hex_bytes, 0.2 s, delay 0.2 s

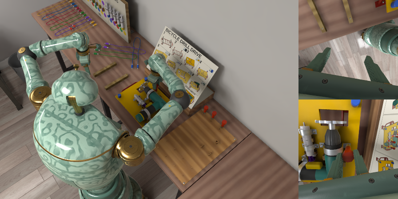R 38 1201 917, 0 100 1, 59 -1 81, 25. L -355 1123 991, 1 100 0, 13 0 -99, 81. Base. Camera 1349, 0 83 56, 100 0 0

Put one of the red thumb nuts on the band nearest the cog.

8008018008167F5CB4DCE80080080080080080043C800800800
